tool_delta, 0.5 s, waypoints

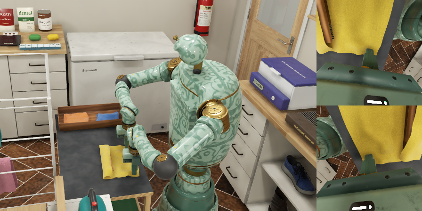R -64 1116 1489, -1 100 -1, -97 -1 -24, 0. L -17 1116 1303, 0 100 0, 99 0 14, 0. Base. Camera 1132, 4 50 87, 100 -8 0

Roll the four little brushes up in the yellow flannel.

R499502493500500500505 L500497493500500499502 B500500500
